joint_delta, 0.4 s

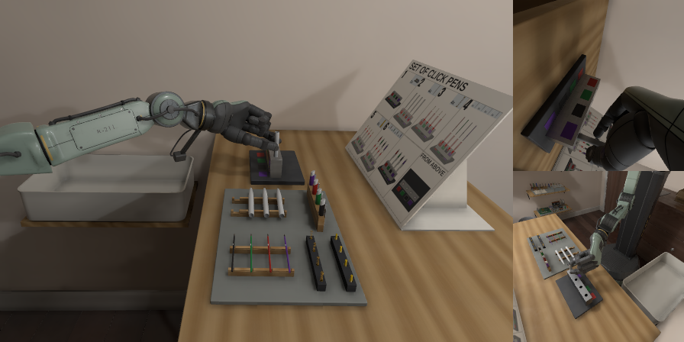R joints -21 13 87 -14 -26 -60, 760 196 916, 85 -38 -36, 42 90 5, 6, tips 20 38 149, 21 75 150, 8 51 86, -14 49 77. Torso joints 662. Camera 544 -578 1225, 20 88 -43, 98 -21 3

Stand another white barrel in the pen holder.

R478469576461440581501t500500500i500500500m500501503r500500503
